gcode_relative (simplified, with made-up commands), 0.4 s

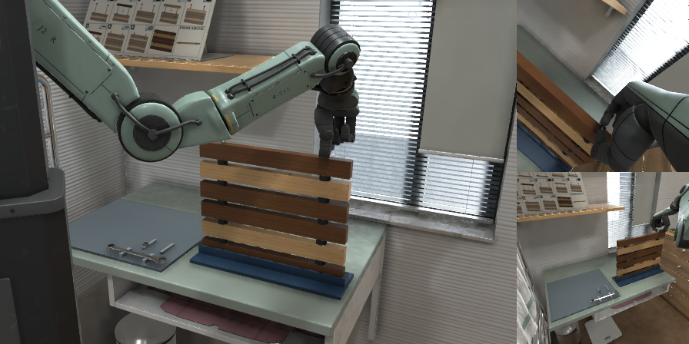R 159 -643 1040, 0 0 -100, 80 -61 0, 4, tips 23 38 129, 25 68 131, 8 54 86, -13 49 76. Base. Camera -745 -152 1342, 89 -33 -31, -34 -94 1

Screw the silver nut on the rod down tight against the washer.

G91 G1 X0.0 Y-0.2 Z-0.5 A0.0 B0.0 C0.0 S2.4
M100 (thumb) -12.0 3.8 -0.1
M100 (index) 10.5 -4.7 0.3
